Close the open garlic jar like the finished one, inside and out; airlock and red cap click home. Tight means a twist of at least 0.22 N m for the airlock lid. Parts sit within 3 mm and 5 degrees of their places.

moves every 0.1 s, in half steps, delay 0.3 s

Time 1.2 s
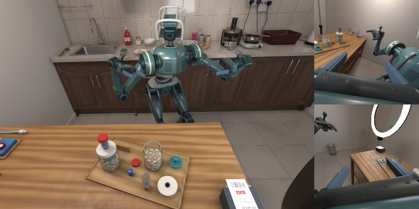C536 R470606471578521441450465421110e424668519 L583603483402515486484490598110e638644547

hold
R500496500 L500496500
R500482500e500482500 L500482500e500482500
R500466500e501466502 L500466500e500466500
R500452500e499452498 L500452500e500454500
R500446500e493446494 L500446500e500450496
R500450500e494450496 L500450500e501452497
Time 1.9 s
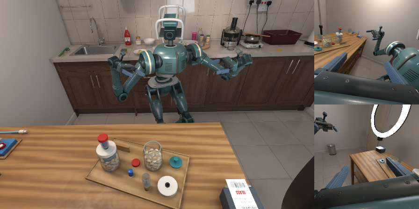C536 R470602471578521441450465421110e424664518 L583599483402515486484490598110e638640547

R500456500e498458501 L500456500e500458500
R500460500e503460501 L500460500e501460502
R500460500e503460501 L500460500e500460500
R500460500e503460501 L500460500e501460502
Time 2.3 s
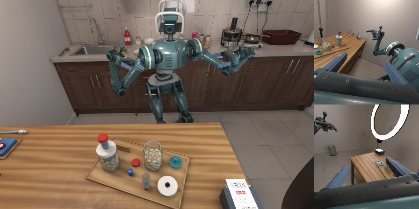C536 R470591471578521441450465421110e423654518 L583588483402515486484490598110e638630547

R500470500e509470507 L500470500e500466504
hold
hold
hold
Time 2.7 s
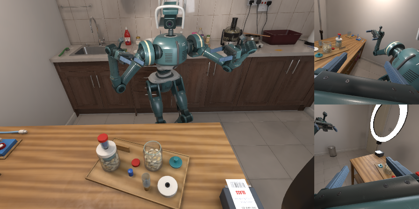C536 R470584471578521441450465421110e424646518 L583580483402515486484490598110e638622547

hold
hold
hold
B505497500
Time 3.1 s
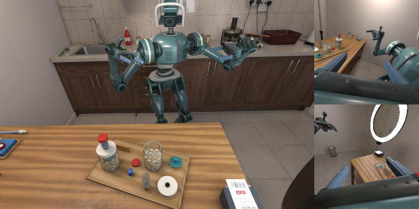C536 R470583471578521441450465421110e425646519 L583580483402515486484490598110e638622547

B513491500
B523484500
B532478500
B540474500
B546469500
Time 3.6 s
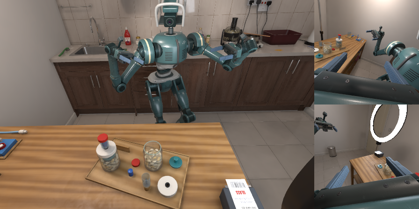C536 R469583468578521441450464421110e423646513 L582580480402515486484490598110e637621541

B550466500
B553464500
B555464500
B553465500
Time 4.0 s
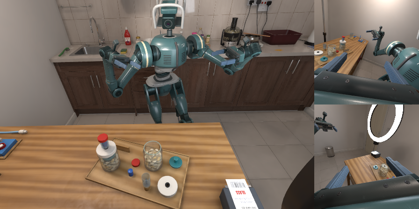C536 R465583450578521441450464421110e420646497 L578580463402515486484490598110e634621526

B550466500
B546469500
B540473500
B533478500
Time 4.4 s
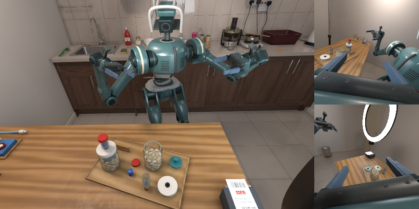C536 R459583420578521441450465421110e413646465 L572580433402515486484490598110e627621493

B524484500
B515490500
hold
hold
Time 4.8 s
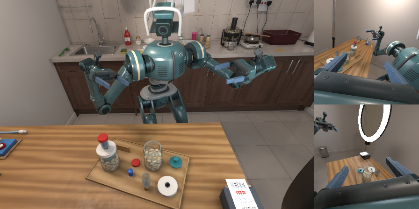C536 R456584403578521441450465421110e410646450 L569580415402515486485490598110e624621479

hold
hold
hold
hold
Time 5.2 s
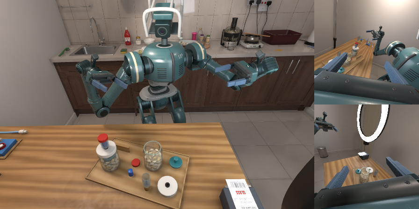C536 R455583399578521441450465421110e409646446 L568580411402515486485490598110e623621475

R502502499502500499460 L498502501
R514512486514500496460 L487516499500498500500
R526522470527500491460 L471536499499496498500
R544534455541500489460 L455556497499492498500
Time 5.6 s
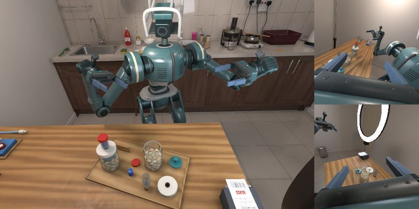C536 R455583399578521441450465421110e409646446 L568580411402515486484490598110e623622475

R561544449552500489460 L445570497497490499500
R573552448557502491460 L438580496497490497500
R578552452556504494466 L438580496498490496500
R582552457554506499500 L436580497499488498500
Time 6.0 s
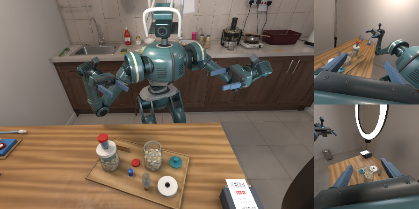C536 R460588393579526445449481416079e408644446 L562587411403516483482491598110e622626477

R585552465554508504500 L436580497497488499500
R580550473547512509500e482420447 L440574497497490497500
R572548476542514513500e506440437 L445570497498490496500
R570550481537516515500e530460431 L445570497498490496500
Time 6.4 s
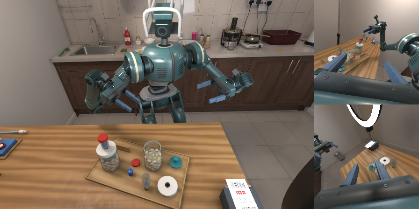C536 R478600382579545460446522419038e400630439 L547606410405518474473493596110e617639484

R571554483536520518500e555482425 L444572495499490498500
R574560486535524522500e579502419 L440576497499490498500
R577564487531528528500 L438578496498490496500
R573570489525534533500 L436580497498490496500
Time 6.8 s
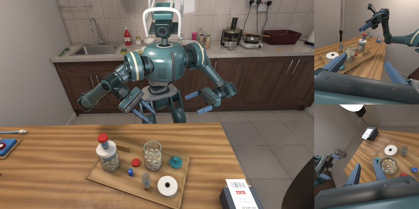C536 R494611378570564468435539434036e405621425 L535621410407519467466495594110e612647489

R566578487519540535500 L436582497498490496500
R555582486509546537500 L438580498499488498500
R544586480499550539500 L440578497497488499500
R530586474489548537500e573488472 L447568498498490496500
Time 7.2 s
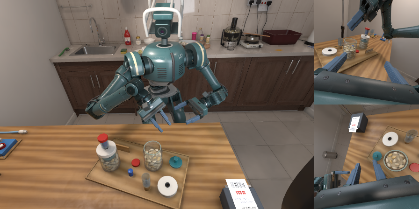C536 R509626375548583471416535459036e426622409 L521638410410520461459497591110e605654492

R517588469481542532500e546472476 L460552497498494496500
R505580470480532524500e527470482 L473532498499496498500
R500564478488518514500e516486491 L489516500
R498542486493508505500e506498498
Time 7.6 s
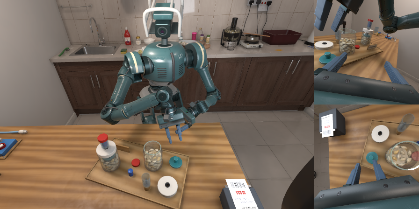C536 R518644370512590458401509490036e442620403 L510653409414521454453500588110e596660495

hold
R500506500500500500500
hold
hold
